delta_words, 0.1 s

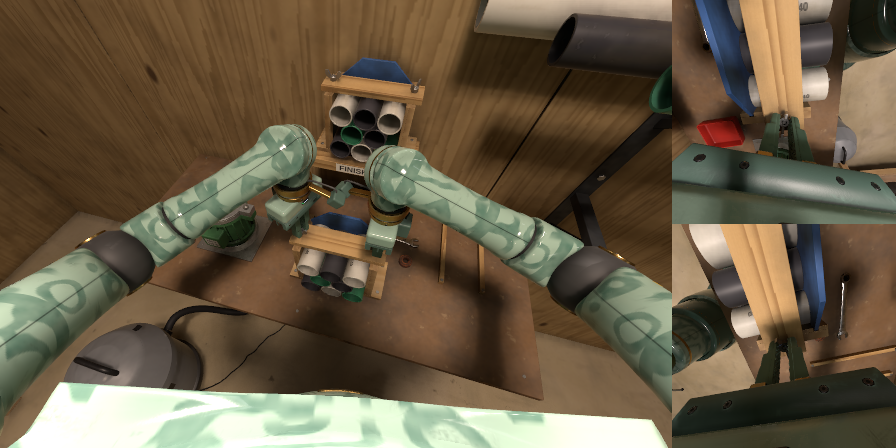R 88 488 294, 0 100 0, 28 -1 96, 13. L -77 486 341, -1 100 0, -58 -1 -82, 13. Base. Head 3 54. Camera 664, 0 81 59, 100 0 0

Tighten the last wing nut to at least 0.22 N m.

R left 1 up 1 away 1 cw 11 tipleft 1 close 12 L left 1 cw 11 close 13 B500500500 E501500
